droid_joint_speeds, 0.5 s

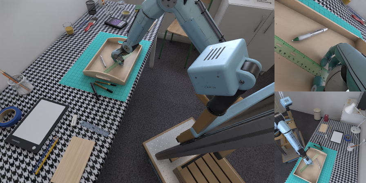R joints -36 42 -8 110 2 -9 6, 796 265 2, 1 0 -100, 92 40 1, 14, tips 17 26 107, 17 66 108, 6 44 65, -10 41 58, -22 41 53. Torso joints 523. Camera 52 497 729, 52 -27 -81, -46 -89 0

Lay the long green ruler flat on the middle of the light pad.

[0.00, -0.07, -0.01, 0.00, 0.00, 0.07, -0.01, 1.00, 0.000, 0.000, 0.000, 0.000, 0.000, 0.000, 0.000, 0.002, -0.001, 0.000, 0.004, -0.001, 0.000, 0.000, 0.000, 0.000]
